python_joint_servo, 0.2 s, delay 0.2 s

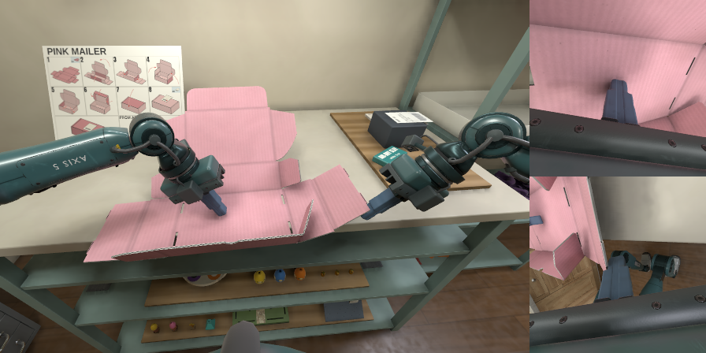R joints 61 77 -56 119 -69 71 -146, 389 -229 915, 9 58 -81, 10 -82 -57, 0. L joints 84 39 -84 102 -83 71 -121, 459 62 876, 1 -42 -91, -4 -91 42, 0. Torso joints 298. Base. Camera 113 -7 1238, 78 -7 -62, -8 -100 0
right.servo_j([1.072, 1.338, -0.979, 2.081, -1.204, 1.243, -2.549])
right.gripper.move(0.000)
left.servo_j([1.462, 0.675, -1.461, 1.779, -1.453, 1.238, -2.112])
left.gripper.move(0.000)
torso.move(0.298)
base.move(0.000, 0.000, 0.000)

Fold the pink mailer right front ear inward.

right.servo_j([1.220, 1.186, -0.918, 2.150, -1.266, 1.321, -2.295])
left.servo_j([1.447, 0.667, -1.473, 1.769, -1.462, 1.229, -2.117])
